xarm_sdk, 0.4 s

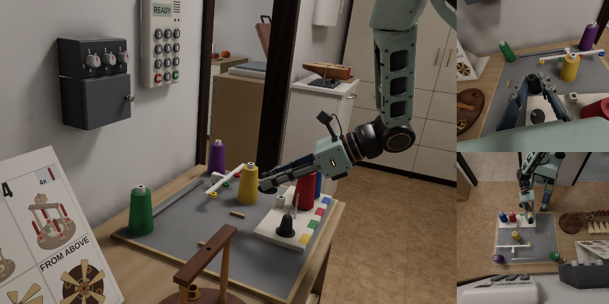R 518 111 146, 70 46 -55, 55 -83 1, 28. Base. Camera 4 717 499, 69 -63 -35, -65 -76 8
arm.set_servo_cartesian([518.2, 111.4, 145.6, 179.2, -56.8, 34.3])
arm.set_gripper_position(174)
base.move(0.0, 0.0, 0.0)

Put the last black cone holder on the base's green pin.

arm.set_servo_cartesian([490.9, 34.4, 146.1, 179.2, -56.8, 34.8])
arm.set_gripper_position(108)
